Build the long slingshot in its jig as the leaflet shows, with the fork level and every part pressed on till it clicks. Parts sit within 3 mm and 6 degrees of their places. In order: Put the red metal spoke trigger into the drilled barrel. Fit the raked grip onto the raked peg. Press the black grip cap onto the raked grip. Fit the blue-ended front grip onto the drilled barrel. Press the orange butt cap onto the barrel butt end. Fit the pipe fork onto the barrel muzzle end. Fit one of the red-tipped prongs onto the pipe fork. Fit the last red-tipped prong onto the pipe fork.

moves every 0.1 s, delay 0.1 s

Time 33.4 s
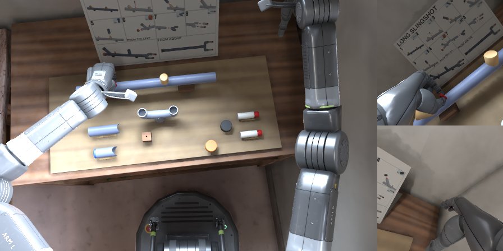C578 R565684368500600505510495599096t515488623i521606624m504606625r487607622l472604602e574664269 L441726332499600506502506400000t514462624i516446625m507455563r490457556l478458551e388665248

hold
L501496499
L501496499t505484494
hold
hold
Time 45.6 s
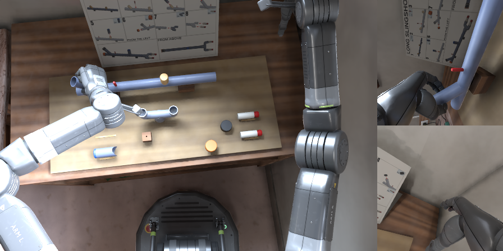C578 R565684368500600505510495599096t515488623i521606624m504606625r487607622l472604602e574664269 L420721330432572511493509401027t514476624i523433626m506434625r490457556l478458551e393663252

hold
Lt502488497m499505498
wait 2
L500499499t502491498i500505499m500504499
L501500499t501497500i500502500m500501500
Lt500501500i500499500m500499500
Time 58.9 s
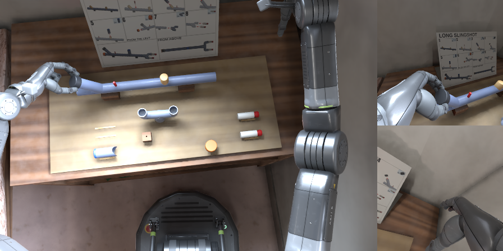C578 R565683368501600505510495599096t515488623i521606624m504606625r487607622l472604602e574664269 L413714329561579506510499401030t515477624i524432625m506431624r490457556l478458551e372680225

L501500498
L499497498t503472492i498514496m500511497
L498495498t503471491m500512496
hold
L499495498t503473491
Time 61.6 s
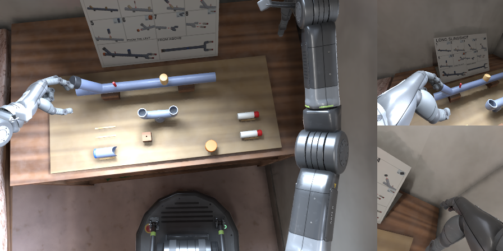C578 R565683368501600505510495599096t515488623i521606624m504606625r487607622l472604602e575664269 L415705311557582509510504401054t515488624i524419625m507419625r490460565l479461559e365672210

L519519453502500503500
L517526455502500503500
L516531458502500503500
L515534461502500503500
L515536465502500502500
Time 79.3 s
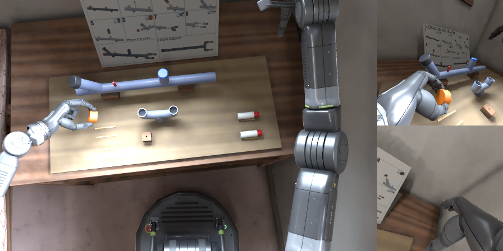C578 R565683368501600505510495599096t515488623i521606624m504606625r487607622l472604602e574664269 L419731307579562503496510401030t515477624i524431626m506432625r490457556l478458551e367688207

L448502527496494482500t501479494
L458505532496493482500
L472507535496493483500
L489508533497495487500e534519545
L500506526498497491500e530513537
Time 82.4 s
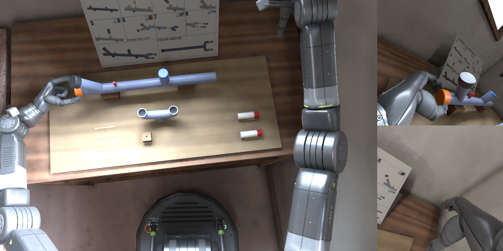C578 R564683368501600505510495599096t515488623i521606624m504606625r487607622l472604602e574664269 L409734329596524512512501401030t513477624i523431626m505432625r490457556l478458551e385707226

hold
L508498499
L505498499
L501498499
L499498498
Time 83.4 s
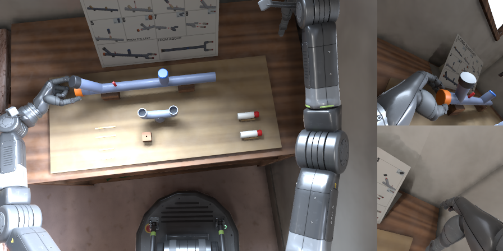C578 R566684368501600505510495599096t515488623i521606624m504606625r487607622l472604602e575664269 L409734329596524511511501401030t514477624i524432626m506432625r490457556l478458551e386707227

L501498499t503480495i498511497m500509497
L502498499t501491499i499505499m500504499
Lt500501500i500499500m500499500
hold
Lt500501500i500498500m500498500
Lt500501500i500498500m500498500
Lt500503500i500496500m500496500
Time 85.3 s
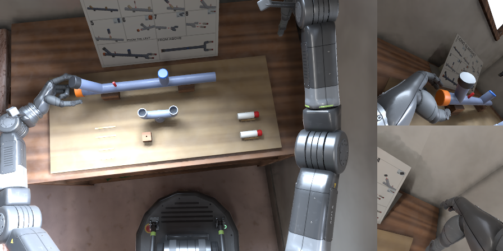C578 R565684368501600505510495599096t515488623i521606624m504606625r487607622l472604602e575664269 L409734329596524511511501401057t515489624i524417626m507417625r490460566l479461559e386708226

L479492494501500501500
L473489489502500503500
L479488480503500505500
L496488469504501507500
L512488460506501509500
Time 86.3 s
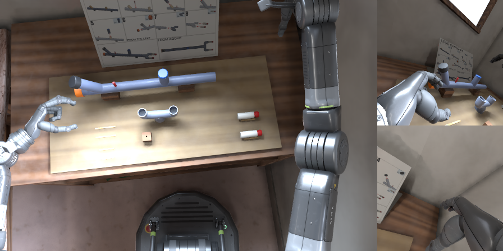C578 R565683368500600505510495599096t515488623i521606624m504606625r487607622l472604602e574664269 L410726305588544516508519402057t515489624i524417626m507417625r490460566l479461559e372702199

L528495488510501514500
L521496494508501511500
L515497496506501507500
L508498498
hold
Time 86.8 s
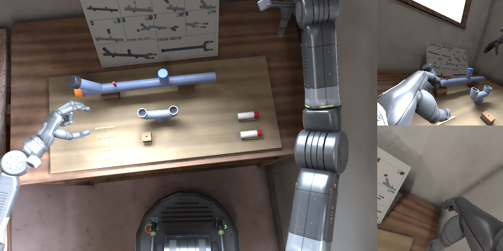C578 R565684368501600505510495599096t515488623i521606624m504606625r487607622l472604602e574664269 L420725301579557522502533406057t515489624i524417626m507417625r490460566l479461559e369699192

hold
B500502501
B500510508
B500524518
L497500499500500500500 B500538529
B500549537
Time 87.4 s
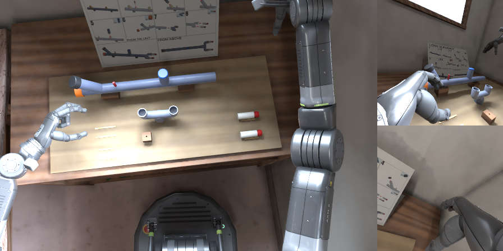C578 R559684369500600505508495600096t515488623i521606624m504606625r487607622l472604602e568664270 L416725299578558524504534406057t515489624i524417626m507417625r490460566l479461559e365699189

B500554541
B500552539
B500544533
B500531524
B500516513
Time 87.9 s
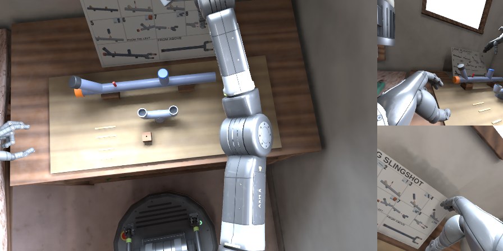C578 R509683374500600505496495600096t515488623i521606624m504606625r487607622l472604602e531664278 L376726287575557533516533407057t515489624i524417626m507417625r490460566l479461559e340699170

hold
hold
hold
hold
hold
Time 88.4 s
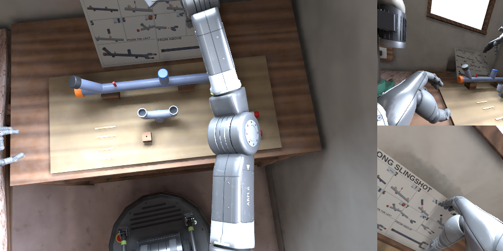C578 R500684375499600505493495600096t515488623i521606624m504606625r487607622l472604602e525664278 L369725283574558535518534408057t515489624i524417626m507417625r490460566l479461559e337698167

hold
hold
hold
R502499499
Rt500498500i500503499m500501500
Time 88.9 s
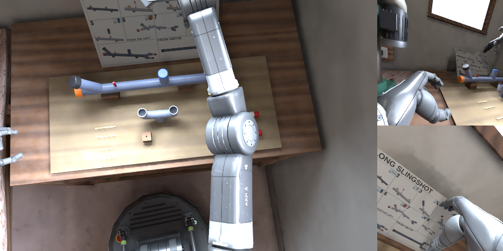C578 R499683374500600505493495600096t515488623i521606624m504606625r487607622l472604602e525664278 L368725283574557536519533408057t515489624i524417626m507417625r490460566l479461559e337699167

Rt500492496i500510495m500506497r500503499l500501499
Rt500484491i500516490m500510493r500509495l499506496
Rt501480487i500520486m500518487r500518488l498513490
Rt500484487m500518486r500519486l498516486
Rt501491491i500509491l498515486
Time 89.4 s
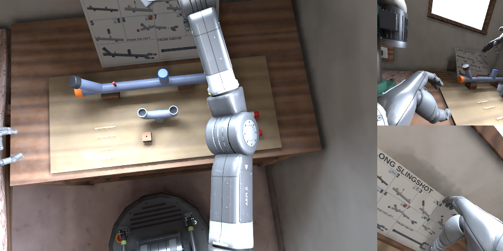C578 R498683374500600505493495600096t515476617i521617619m504614620r487613619l472607601e525664278 L368725283574557536518533408057t515489624i524417626m507417625r490460566l479461559e337699167

Rt500496496m500506495r500507493l499509490
Rr500503497
Rt499501500i500500501m500500501r500501499
R500502495501497500500i500499501m500500501
R498505489501493499500
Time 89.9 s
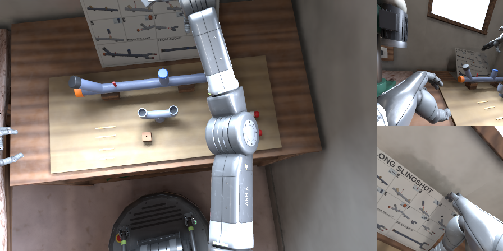C578 R498683374500600505493495600096t515464606i521630607m504630608r487630605l470622587e525664278 L368725283574557536518533408057t515489624i524417626m507417625r490460566l479461559e337699167

R496510482501488498500t500500501
R494512476502484497500
R493515471502482497500
R492515470502481497500
R492515470502480498500
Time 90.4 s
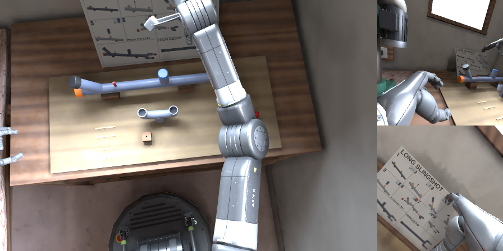C578 R496688367502600508476493597096t515465607i521628608m504630609r487630605l470622587e534676276 L368725283574557536518533408057t515489624i524417626m507417625r490460566l479461559e337699167

R491516470502480498500
R492516470502480497500
R491515471502480497500
R492515471502480497500
R492516471502480498500
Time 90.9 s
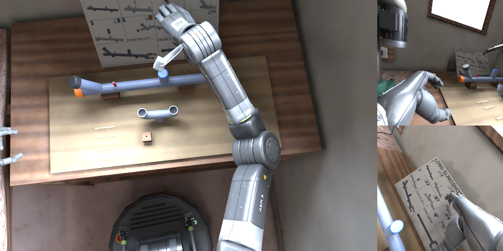C578 R491696352504599514443491581096t515464607i521628608m504630609r487630605l470622587e544687271 L368725283574557536518533408057t515489624i524417626m507417625r490460566l479461559e337699167

R492516470502480497500
R492516470502480497500
R492515470502481497500
R492516471502481498500
R492515471503481498500
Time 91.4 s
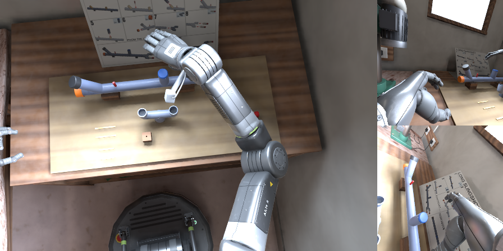C578 R486704338504598519419492558096t515464607i521628608m504630609r487630605l470622587e550695266 L368725283574557536518533408057t515489624i524417626m507417625r490460566l479461559e337699167

R492516470503480497500
R492515471502480497500
R492516470502480497500
R492516471502481497500
R492516471502481497500
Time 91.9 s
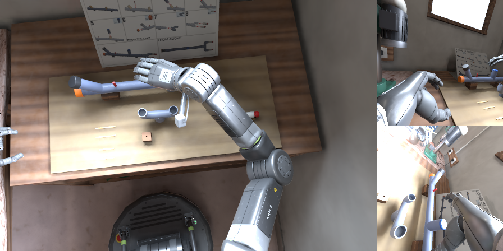C578 R482712325501597525404494528096t515464607i521628608m504630609r487630605l470622587e555700261 L368725283574557536518534408057t515489624i524417626m507417625r490460566l479461559e337699167

R492515472502481497500
R493514473502481497500
R494513476502484498500
R496510481501488498500
R498506488501493499500
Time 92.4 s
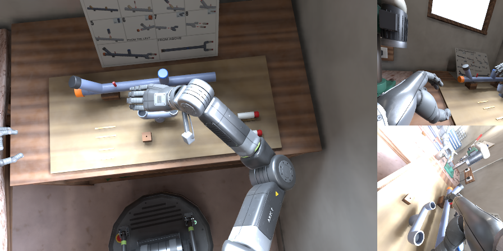C578 R478719313499596528400499499096t515464607i521628608m504630609r487630605l470622587e557703258 L368725283574557536518533408057t515489624i524417626m507417625r490460566l479461559e337699167

hold
hold
hold
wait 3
R501499501
hold
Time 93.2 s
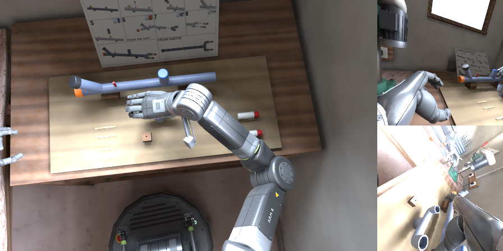C578 R477721309497596529400500491096t515464607i521628608m504630609r487630605l470622587e558704257 L368725283574557536518534408057t515489624i524417626m507417625r490460566l479461559e337699167

hold
hold
R500507499
R500514499
R500521499
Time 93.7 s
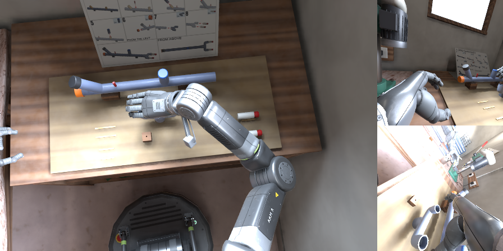C578 R476723309497596529400500491096t515464607i521628608m504630609r487630605l470622587e557704257 L368725283574557536518534408057t515489624i524417626m507417625r490460566l479461559e337699167

R500521499500499500500
R500519499
R500516499
R501510499
hold
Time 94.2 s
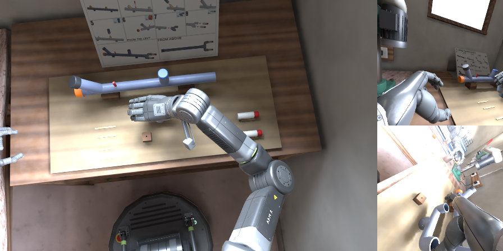C578 R476732309497596529401500490096t515464607i521628608m504630609r487630605l470622587e558708254 L368725283574557536518534408057t515489624i524417626m507417625r490460566l479461559e337699167

hold
hold
R501499500t500506505i500495504m500493505r500495505l502494506
Rt500512509i500489509m500488509r500489509l502489511
Rt500512509i500489509m500487509r500488510l501493506
R500499500t500505505i500489508m500490507r500489508l500495504
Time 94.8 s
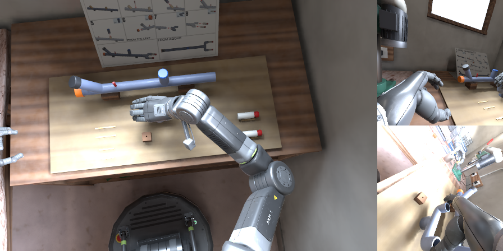C578 R476733309497596529401500490096t515471613i521621614m504621616r487623612l472614595e558709253 L368725283574557536518534408057t515489624i524417626m507417625r490460566l479461559e337699167

R500499500t501500499i500501498m500502498r500498501l500502498
hold
R501500501500501500500t500507503i500499500m501498500r500498501l500499501
R501499500t500506503m500496502
hold
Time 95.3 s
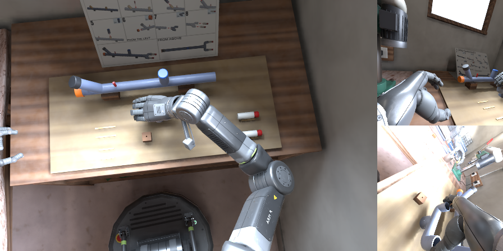C578 R476732309497596529400500491096t515475616i521619616m504620617r487616616l472613596e557709254 L368725283574557536518534408057t515489624i524417626m507417625r490460566l479461559e337699167

R501498500t500503500i500495502m500495502r500497502l500498502
R501490500t499505502i499495502m500495502l500498502
R501480500t499506503i499495502
R501468499500500501500t499506503i499495502m501495502r500499501
R501462500t499507503i500494503m501493503r500498501l500499501
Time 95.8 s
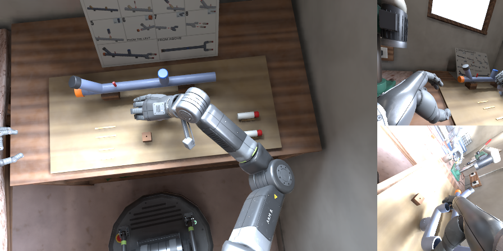C578 R476728309497596529400500491096t516479617i521615618m503618618r488612619l472609599e557707255 L368725283574557536518533408057t515489624i524417626m507417625r490460566l479461559e337699167

R501458500t499508503l500498501
R501457500t499510504i499493504m501492503r500498501
R501457499t499512504i498492503m501491503l500498501
R501460499t500513504i498491503m501490503r500498501
R501467499t500515505
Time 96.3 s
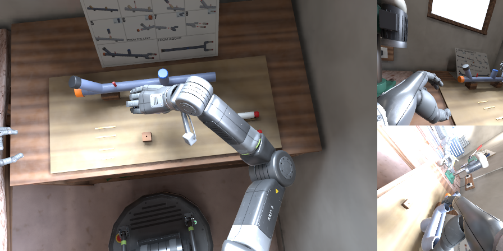C578 R476708309497596529400499491096t515479618i522614619m503618620r488610620l472607600e556700261 L368725283574557536518534408057t515489624i524417626m507417625r490460566l479461559e337699167

R501475500t499515505i498490504m501489503
R501486500t498514504
Rt498513504i498492504m502490503
Rt499510503i498493502m502492502
Rt499508502i498494502
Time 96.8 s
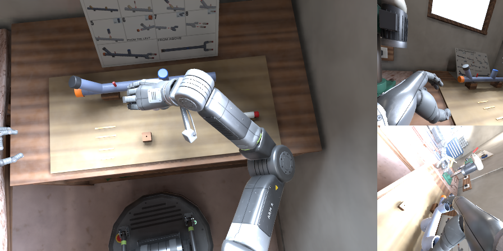C578 R476700309497596529400499491096t516480619i522615619m503618620r488609620l472606601e554695264 L368725283574557536519533408057t515489624i524417626m507417625r490460566l479461559e337699167

Rt499506502i498495502m502492502
R504500500498501501500t498504501m502493502
R509501503496503503500
R516502506493507506500t498503501i498495502
R523504508490509508500e517504489
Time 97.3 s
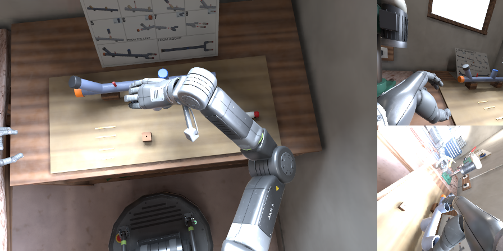C578 R477700309496596527400498492096t516480619i522615619m503619620r488609620l472606601e555695263 L368725283574557536519533408057t515489624i524417626m507417625r490460566l479461559e337699167

R527505509488511510500e519504487
R528506510487512511500t498503500i498496501m503493502
R528505510487512511500t498502500
R527506510487511511500
R527506510487512510500t499506502i498496502m502492502
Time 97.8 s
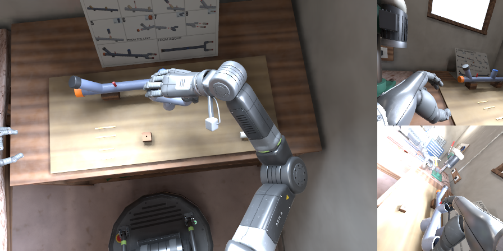C578 R490703314481598508403480514096t515479618i522614619m504618620r488609620l472606601e563698257 L368725283574557536518534408057t515489624i524417626m507417625r490460566l479461559e337699167

R527506510487512510500t500510503i498494502m502491502
R528506510487512510500t500510504i498493503
R528506509487511511500
R528507509487511511500t499508503i497493503
R528507509487512511500t499507502i497494502m502492502
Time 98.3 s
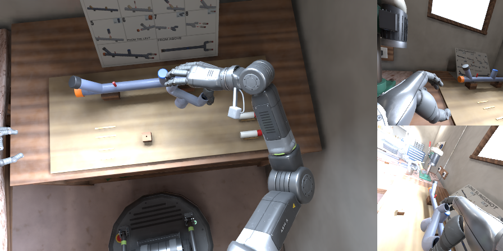C578 R501706318466594494411470536096t516480619i522614619m504618620r488609621l472606601e568700251 L368725283574557536518534408057t515489624i524417626m507417625r490460566l479461559e337699167

R527509509487512510500t499506502i497495502
R528511509487512510500t499505501i497496501m502493502
R528512510487511510500t499504501
R529513510487512511500
R529515510487512511500t499505502i498495502m502491503
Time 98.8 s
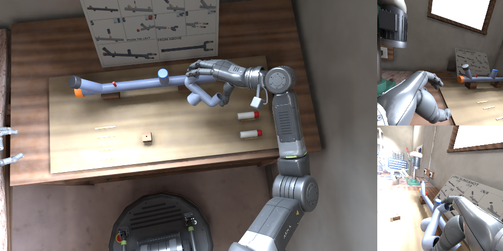C578 R515711322446582482428466561096t516480618i521615619m504618620r488609621l472606601e572703246 L368725283574557536518534408057t515489624i524417626m507417625r490460566l479461559e337699167

R529516509487512510500t499506502i498494502
R528517509487511510500t499507502
R528517509487511510500t499506502i498495502m502492502
R529518509487512511500
R529517509487512511500
